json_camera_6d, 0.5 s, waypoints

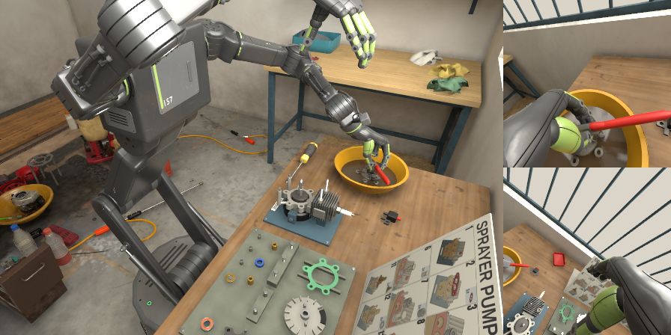R 154 -213 600, 2 80 60, 87 28 -40, 96, tips 15 -12 123, 21 106 124, 4 106 125, -13 107 122, -28 104 102. L 381 1 985, 12 96 26, -97 17 -19, 6, tips 9 -39 123, 23 -57 123, 8 -63 124, -11 -43 56, -22 -42 51. Base. Camera 1476, -2 -80 -60
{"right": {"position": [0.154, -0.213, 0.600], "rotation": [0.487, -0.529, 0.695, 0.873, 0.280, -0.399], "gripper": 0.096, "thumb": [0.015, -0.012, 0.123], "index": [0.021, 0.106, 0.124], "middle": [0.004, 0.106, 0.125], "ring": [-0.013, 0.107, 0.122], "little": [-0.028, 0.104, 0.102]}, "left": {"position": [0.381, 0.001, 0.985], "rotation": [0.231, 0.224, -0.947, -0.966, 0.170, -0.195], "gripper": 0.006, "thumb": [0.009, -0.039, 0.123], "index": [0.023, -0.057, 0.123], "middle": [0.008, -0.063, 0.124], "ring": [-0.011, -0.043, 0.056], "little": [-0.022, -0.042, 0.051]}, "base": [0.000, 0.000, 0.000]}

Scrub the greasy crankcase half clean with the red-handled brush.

{"right": {"position": [0.155, -0.213, 0.601], "rotation": [0.487, -0.530, 0.694, 0.873, 0.279, -0.400], "gripper": 0.096, "thumb": [0.015, -0.012, 0.123], "index": [0.021, 0.106, 0.124], "middle": [0.004, 0.106, 0.125], "ring": [-0.013, 0.107, 0.122], "little": [-0.028, 0.104, 0.102]}, "left": {"position": [0.384, 0.000, 0.985], "rotation": [0.228, 0.219, -0.949, -0.966, 0.171, -0.193], "gripper": 0.000, "thumb": [0.022, -0.075, 0.103], "index": [0.020, -0.041, 0.116], "middle": [0.005, -0.044, 0.115], "ring": [-0.011, -0.043, 0.056], "little": [-0.021, -0.042, 0.051]}, "base": [0.000, 0.000, 0.000]}
